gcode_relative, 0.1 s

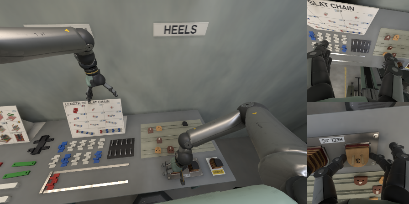R 290 -176 839, 2 2 -100, 4 100 2, 52, tips 0 -36 145, 23 78 145, 0 34 146, -23 78 145. L 640 221 1197, 0 0 -100, 0 -100 0, 126, tips 0 76 145, 23 -74 147, 0 -74 147, -23 -74 147. Base. Camera 137 -12 1593, 71 -10 -69, -14 -99 0

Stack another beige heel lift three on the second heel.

T1 G91 G1 X0.0 Y0.0 Z0.0 A0.0 B0.0 C0.0 S59.7
T1 M100 (thumb) 0.0 -1.4 0.0
